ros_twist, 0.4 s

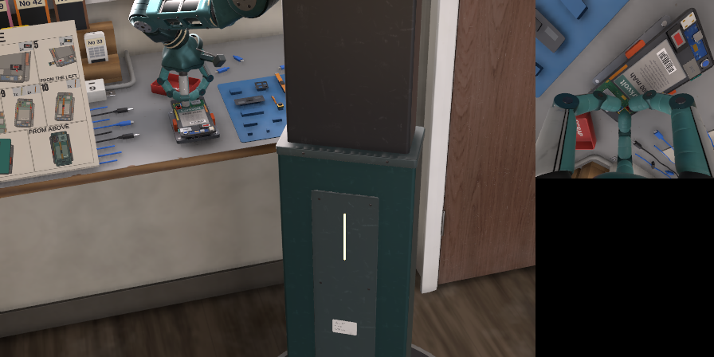R 228 435 37, 0 2 -100, -76 65 2, 13, tips 0 -15 136, 13 8 137, -13 8 137. Base. Camera -1395 -237 979, 80 24 -55, 26 -96 -5

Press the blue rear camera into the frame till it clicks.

twist: {linear: {x: 0.051, y: -0.066, z: 0.005}, angular: {x: 0.04, y: 0.03, z: -1.80}}
gripper: {position: 0.013}
thumb: {thumb_x: 0.000, thumb_y: 0.000, thumb_z: 0.000}
index: {index_x: 0.000, index_y: 0.000, index_z: 0.000}
middle: {middle_x: 0.000, middle_y: 0.000, middle_z: 0.000}
cmd_vel: {linear: {x: 0.000, y: 0.000}, angular: {z: 0.000}}
